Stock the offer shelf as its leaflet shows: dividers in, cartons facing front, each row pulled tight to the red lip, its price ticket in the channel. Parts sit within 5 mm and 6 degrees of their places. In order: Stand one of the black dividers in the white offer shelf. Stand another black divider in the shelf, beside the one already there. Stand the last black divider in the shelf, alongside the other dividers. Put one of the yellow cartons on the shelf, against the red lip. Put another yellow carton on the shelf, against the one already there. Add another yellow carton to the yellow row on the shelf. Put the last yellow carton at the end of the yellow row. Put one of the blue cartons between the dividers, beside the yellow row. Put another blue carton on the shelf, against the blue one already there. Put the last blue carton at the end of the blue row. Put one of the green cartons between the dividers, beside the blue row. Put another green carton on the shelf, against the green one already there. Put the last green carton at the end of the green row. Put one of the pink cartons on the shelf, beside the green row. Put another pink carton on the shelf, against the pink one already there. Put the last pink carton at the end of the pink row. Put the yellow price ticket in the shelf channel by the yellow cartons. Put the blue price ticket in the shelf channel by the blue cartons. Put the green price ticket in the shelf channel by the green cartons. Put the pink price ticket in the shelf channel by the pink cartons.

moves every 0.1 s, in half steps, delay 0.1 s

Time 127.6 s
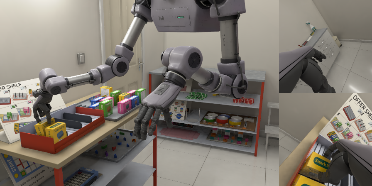C514 R387608542522597494418522552023t514520624i523573626m505545563r488543556l472541551e472546562 L508573429500600500583500555096t515512623i526395624m505394625r484394622l460398603e584555490

R504506499t501500500i500501500
Rt500499500
R502502500i500501500
Rt500499500
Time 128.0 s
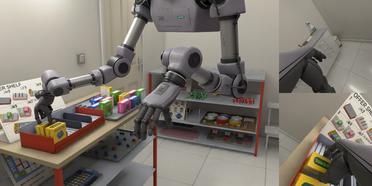C514 R388610542521597493417522552026t514518624i523575626m505545563r488543556l472541551e474547563 L508573429500600500583500555096t515512623i526395624m505394625r484394622l460398603e584555490

Rt500497500i500503500
Rt501496500i501504500
Ri500503500
Rt501497500i500501500
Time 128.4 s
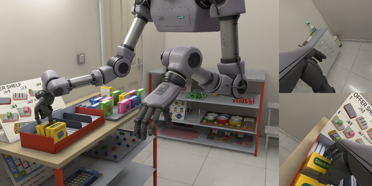C514 R388610542521597493417522552031t515515624i523578626m505545563r488543556l472541551e474547563 L508573429500600500583500555096t515512623i526395624m505394625r484394622l460398603e584555490

hold
R500498500
R500492500
R500488500t500499499
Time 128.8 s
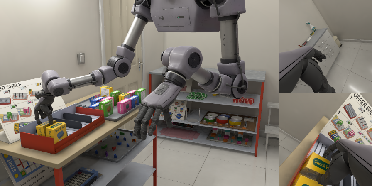C514 R388609542521597493417522552032t515514624i523578626m505545563r488543556l472541551e474547563 L508573429500600500583500555096t515512623i526395624m505394625r484394622l460398603e584555490

R500484500t499500500
R502482508500496500500t499497500i500503500m500499505r500498504l500498503
R501480522500484502500t500498501m500499506r500499505l501497505
R502486549501468504500m500500506r500499505l501498506
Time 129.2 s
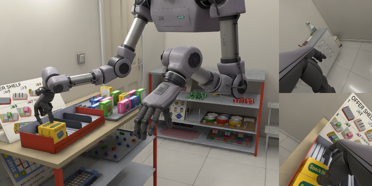C514 R388606544521598494415521548035t514512624i523580626m505544567r488542559l473539553e475548566 L508573429500600500583500555096t515512623i526395624m505394625r484394622l460398603e584555490

R502494579501450506500t501500500m500500506r500499505l500499505
R506502599499440506500m500500505r500499504l500500504
R506502607498434509500m500500504r500499504
R506502609498430509500m500500502
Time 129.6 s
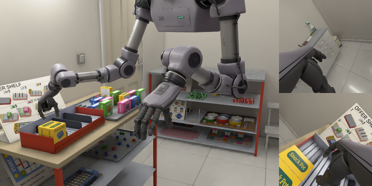C514 R388605564517599502402517510035t515512624i524581626m505544573r489541564l473538559e481551589 L508573429500600500583500555096t515512623i526395624m505394625r484394622l460398603e585555490

R506502609498430509500
R506502607496432509500
R506502609493432508500
R506502609491434506500
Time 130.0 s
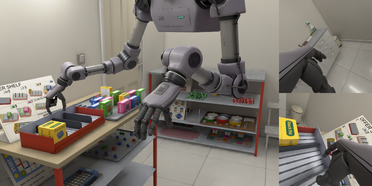C514 R389606584509599507407511466035t515512624i524581626m505544574r489541566l473538559e483545614 L508573429500600500583500555096t515512623i526395624m505394625r484394622l460398603e585555490

R504502607491434506500
R504502605491436506500
R503502604493440504500
R502500596492444502500
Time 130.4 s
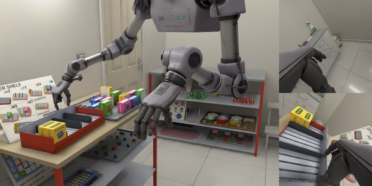C514 R390607606502600505433505426035t515512624i524581626m505544574r489541566l473538559e478527637 L508573429500600500583500555096t515512623i526395624m505394625r484394622l460398603e585555490

R500498578492454502500
R499496553492466502500
R502500528496482501500
hold
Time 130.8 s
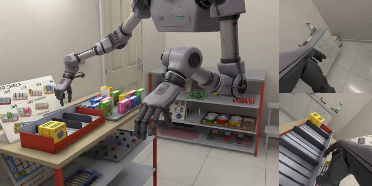C514 R390606620499600500459500409035t515512624i524581626m505544574r489541566l473538559e468519638 L508573429500600500583500555096t515512623i526395624m505394625r484394622l460398603e584555490

hold
hold
hold
B497496499
B491490497
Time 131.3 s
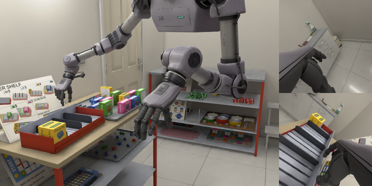C514 R390607621500600500459500409035t515512624i524581626m505544574r489541566l473538559e468519639 L508573429500600500583500555096t515512623i526395624m505394625r484394622l460398603e584555491

B485483495
B480477494
B475471493
B470465491
